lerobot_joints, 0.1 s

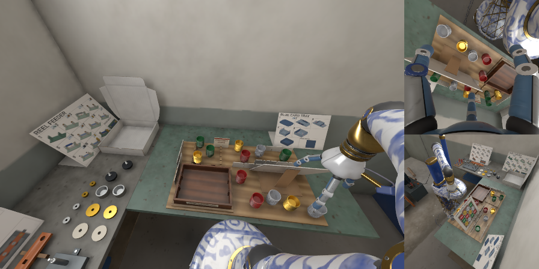R joints 5 -13 -31 115 -7 76 -124, 282 -197 1139, 0 0 -100, 0 100 0, 142, tips 0 -82 147, 71 41 147, -71 41 147. Torso joints 537. Base. Camera 22 158 1567, 73 6 -68, 8 -100 0
{"j1.pos": 5.3, "j2.pos": -12.5, "j3.pos": -30.5, "j4.pos": 114.8, "j5.pos": -6.5, "j6.pos": 76.1, "j7.pos": -123.6, "grip.pos": 100, "thumb_x.pos": 0.0, "thumb_y.pos": -81.8, "thumb_z.pos": 146.7, "index_x.pos": 70.7, "index_y.pos": 40.8, "index_z.pos": 146.7, "middle_x.pos": -70.7, "middle_y.pos": 40.8, "middle_z.pos": 146.7, "t1.pos": 536.9, "forward.pos": 0.0, "left.pos": 0.0, "turn_left.pos": 0.0}

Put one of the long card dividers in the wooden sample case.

{"j1.pos": 5.3, "j2.pos": -12.5, "j3.pos": -30.5, "j4.pos": 114.8, "j5.pos": -6.5, "j6.pos": 76.1, "j7.pos": -123.6, "grip.pos": 100, "thumb_x.pos": 0.0, "thumb_y.pos": -78.8, "thumb_z.pos": 146.7, "index_x.pos": 68.2, "index_y.pos": 39.3, "index_z.pos": 146.8, "middle_x.pos": -68.2, "middle_y.pos": 39.3, "middle_z.pos": 146.8, "t1.pos": 536.9, "forward.pos": 0.0, "left.pos": 0.1, "turn_left.pos": 0.0}
